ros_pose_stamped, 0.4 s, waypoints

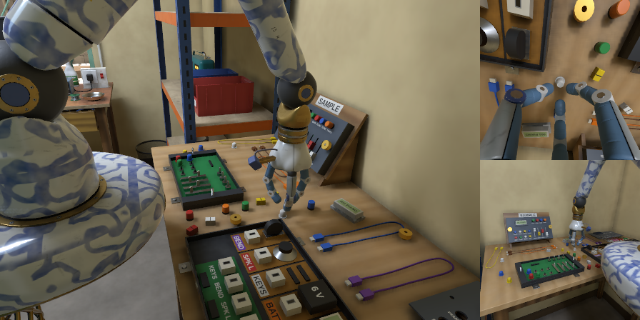R 496 44 44, 0 1 -100, 33 94 1, 23, tips 0 -20 147, 17 10 147, -17 10 146. Base. Camera 200 -479 426, 30 85 -43, 95 -32 1
pose: {position: {x: 0.4961, y: 0.0441, z: 0.0441}, orientation: {x: 0.168, y: 0.986, z: 0.005, w: 0.001}}
gripper: {position: 0.0234}
thumb: {thumb_x: 0.0000, thumb_y: -0.0200, thumb_z: 0.1468}
index: {index_x: 0.0169, index_y: 0.0098, index_z: 0.1469}
middle: {middle_x: -0.0170, middle_y: 0.0099, middle_z: 0.1462}
base: {forward: 0.0000, left: 0.0000, turn_left: 0.000}

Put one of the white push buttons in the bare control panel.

pose: {position: {x: 0.4918, y: 0.0458, z: 0.0219}, orientation: {x: 0.168, y: 0.986, z: 0.002, w: 0.004}}
gripper: {position: 0.0232}
thumb: {thumb_x: 0.0000, thumb_y: -0.0185, thumb_z: 0.1468}
index: {index_x: 0.0153, index_y: 0.0087, index_z: 0.1469}
middle: {middle_x: -0.0168, middle_y: 0.0101, middle_z: 0.1462}
base: {forward: 0.0000, left: -0.0001, turn_left: 0.000}
